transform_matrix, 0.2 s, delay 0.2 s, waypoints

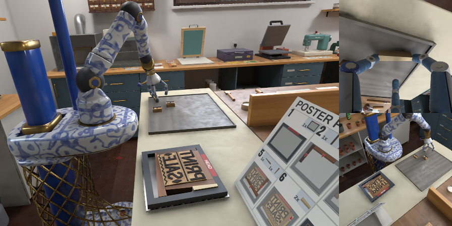R 350 397 37, 26 6 -96, 24 96 13, 79, tips 0 -48 147, 42 24 147, -40 24 146. Base. Camera 298 -879 452, 8 92 -39, 99 -11 -4
matrix: -0.935 0.245 0.256 0.350 0.269 0.961 0.064 0.397 -0.231 0.129 -0.964 0.037; gripper: 0.079; thumb: 0.000 -0.048 0.147; index: 0.042 0.024 0.147; middle: -0.040 0.024 0.146
base: 0.000 0.000 0.000

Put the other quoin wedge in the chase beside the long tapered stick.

matrix: -0.935 0.249 0.253 0.350 0.273 0.960 0.066 0.397 -0.227 0.131 -0.965 0.037; gripper: 0.070; thumb: 0.000 -0.047 0.147; index: 0.039 0.022 0.147; middle: -0.038 0.023 0.146
base: 0.000 0.000 0.001
